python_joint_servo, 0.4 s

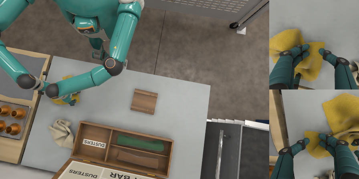R joints 85 52 -73 91 86 -84 -41, 509 -165 883, 0 1 -100, -13 99 1, 24, tips 0 -21 145, 12 20 147, -12 20 147. L joints 97 21 -79 64 -91 83 84, 526 -28 882, 0 1 -100, 93 37 0, 25, tips 0 21 146, 12 -20 147, -12 -20 147. Torso joints 469. Base. Camera 558 356 1804, -16 -3 -99, -20 98 0
right.servo_j([1.480, 0.909, -1.266, 1.585, 1.505, -1.458, -0.718])
right.gripper.move(0.024)
right.move_thumb(0.000, -0.021, 0.145)
right.move_index(0.012, 0.020, 0.147)
right.move_middle(-0.012, 0.020, 0.147)
left.servo_j([1.686, 0.373, -1.376, 1.121, -1.591, 1.449, 1.471])
left.gripper.move(0.025)
left.move_thumb(0.000, 0.021, 0.146)
left.move_index(0.012, -0.020, 0.147)
left.move_middle(-0.012, -0.020, 0.147)
torso.move(0.469)
base.move(0.000, 0.000, 0.000)

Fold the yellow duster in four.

right.servo_j([1.472, 0.905, -1.269, 1.581, 1.498, -1.451, -0.722])
right.move_thumb(0.000, -0.022, 0.145)
right.move_middle(-0.012, 0.021, 0.147)
left.servo_j([1.678, 0.378, -1.380, 1.131, -1.602, 1.432, 1.476])
left.move_thumb(0.000, 0.022, 0.146)
